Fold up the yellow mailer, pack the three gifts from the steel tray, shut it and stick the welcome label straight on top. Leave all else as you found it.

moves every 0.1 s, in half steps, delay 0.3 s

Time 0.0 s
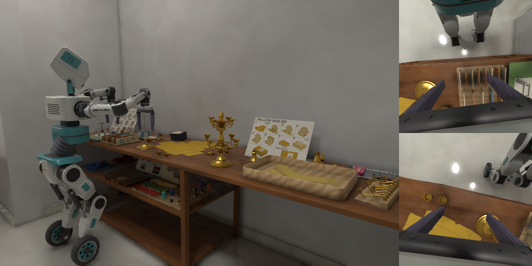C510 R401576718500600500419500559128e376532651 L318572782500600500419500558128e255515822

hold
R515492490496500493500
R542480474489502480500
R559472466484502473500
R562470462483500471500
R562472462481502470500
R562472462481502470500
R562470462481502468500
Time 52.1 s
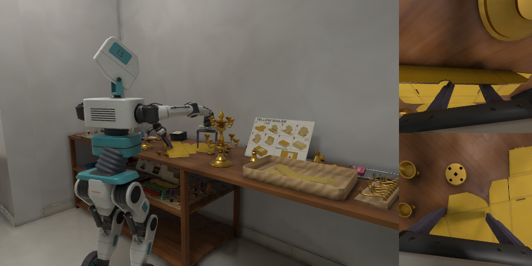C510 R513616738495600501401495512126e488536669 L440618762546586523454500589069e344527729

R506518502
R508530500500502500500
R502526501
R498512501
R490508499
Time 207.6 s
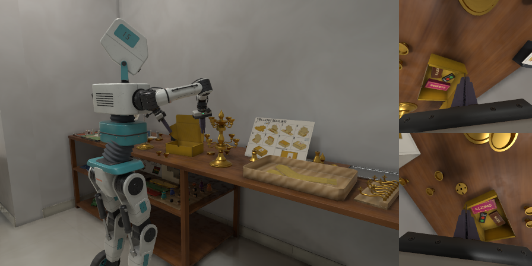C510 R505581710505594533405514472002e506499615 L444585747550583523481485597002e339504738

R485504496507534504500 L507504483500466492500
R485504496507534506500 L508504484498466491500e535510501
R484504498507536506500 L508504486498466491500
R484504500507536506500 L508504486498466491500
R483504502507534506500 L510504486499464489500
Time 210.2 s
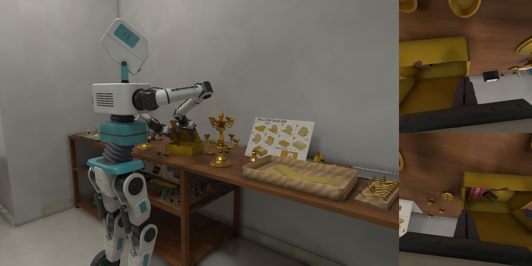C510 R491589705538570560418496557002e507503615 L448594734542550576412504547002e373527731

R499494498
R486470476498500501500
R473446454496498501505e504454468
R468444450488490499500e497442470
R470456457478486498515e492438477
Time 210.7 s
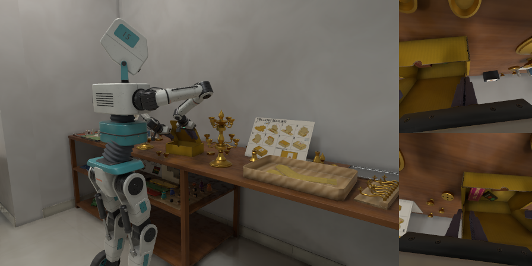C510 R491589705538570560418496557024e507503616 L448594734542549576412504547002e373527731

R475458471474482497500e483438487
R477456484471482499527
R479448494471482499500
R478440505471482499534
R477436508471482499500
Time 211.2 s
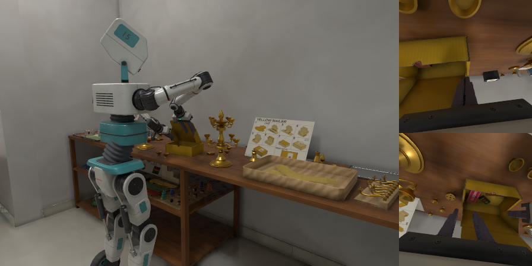C510 R483575694532579552412506547054e504485609 L448594733542549576412504547002e373527731

R477436510471480499530
R479440517473480499500
R482446528474482497505
R488462553476484498500
R494478577478484498500e451508582
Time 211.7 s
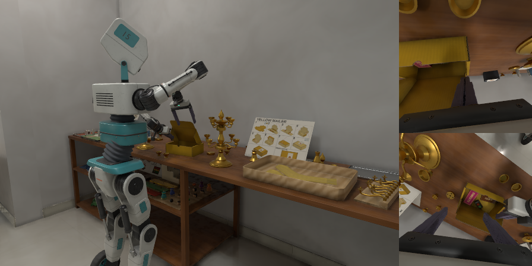C510 R477560695526589536406516529120e498476611 L448594733542549576412504547002e373527731

R501490589480486499500e445520591
R505498590484488498500e443532590
R511520577490492499500e456540573
R514540555496496499500
R503542511501498498500
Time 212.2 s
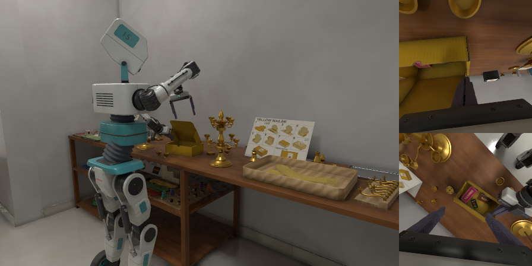C510 R475550713523596517403521509125e484478634 L448594733542549576412504547002e373527731

R484536473
R480534459
R479540461
R485552471
R489558479e505514503
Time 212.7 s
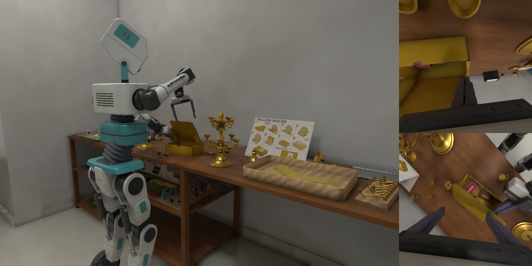C510 R474559719523596515403522505124e483483638 L448594733543549576412504548002e373527731

R497556489e499516510
R501548498
R502532501496498499500
hold
hold
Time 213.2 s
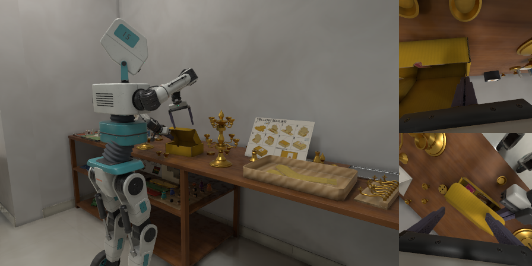C510 R471571714522596516403522506124e485486638 L448595732544549575412504548002e373527731

L500496506
hold
hold
L500496506499496502518
hold
hold
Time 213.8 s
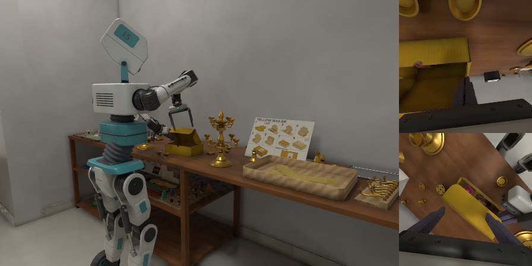C510 R471573714522596515402521505124e485487638 L448595733544550575412504548002e373527732

hold
L499498504
hold
L498504493500500500500e507496498
L494508482
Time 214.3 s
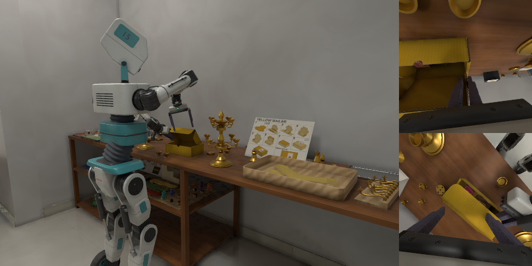C510 R471574714522596515402521505125e485487638 L448594734543550575412504547020e373527732

L483496462
L466472439499502502500
L458462448498510506506e492480506
L458476485499520512500e463456521
L460492518498526516513
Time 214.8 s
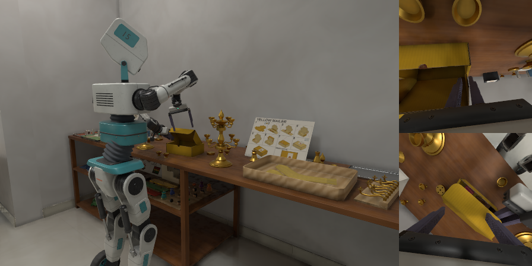C510 R471574714522596515402521504125e485487639 L446594729542550575412504547020e374527731

L463498532495530517500
L467500533495532519506
L471502530495532519500e393458515
L481502526495532517506e391484506
L492502521495532517500e407490500
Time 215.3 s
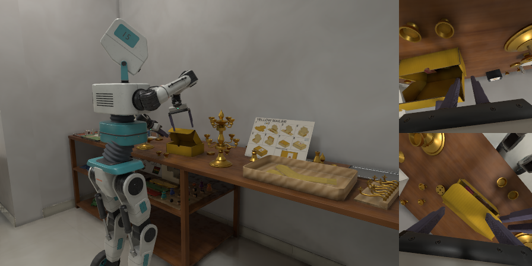C510 R471574714522597514402521504125e485487639 L434589727551558564424495565039e355514737

L502504517495532519505e435488495
L509504515497534520500e450488495
L510504511497534518505e470478494
L512506509495532517500e485478496
L512506509495532519505e495480497
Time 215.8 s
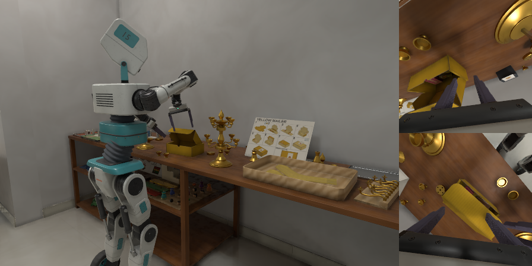C510 R471574714522597514402521504125e485487639 L431589733557570544449487585050e333510738

L512506509495532519500e501484498
L514504510497534518505e511482499
L514504510497534518500e516486500
L514504510495532519506e520488501
L513506507495532519500e529488501
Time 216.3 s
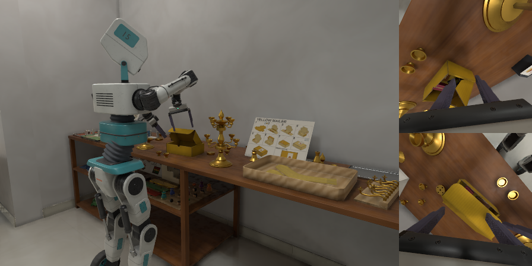C510 R471574714522596514402522504125e485487639 L434591735555580526477485596060e331506737

L514506508497534520505
L514506510497534520500
L514506508495534517505
L513508507495532517500
L515512506497532520504
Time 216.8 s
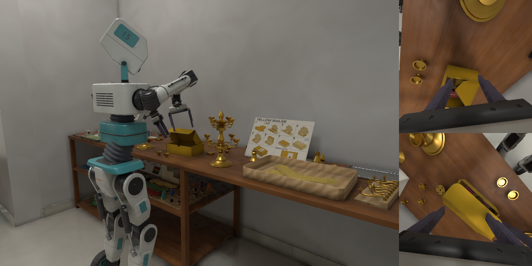C510 R471574714522596514402522504125e485487639 L438592738545589507510487599076e339502737

L518516503497534518500
L522528495496530515500
L521548491496524514500
L517554492499516510500
L509544496e526518495
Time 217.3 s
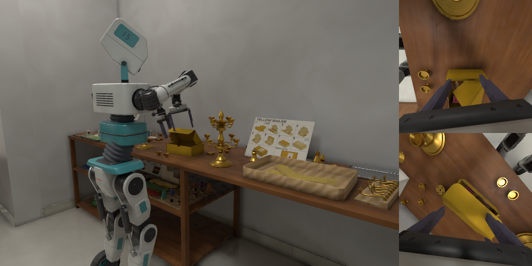C510 R471574714522596514402522504125e485487639 L442595739527596490544496590085e355507737

L502526501e509508498
L498524501e500508500
L498524501502500501500e500506500
hold
R505504503
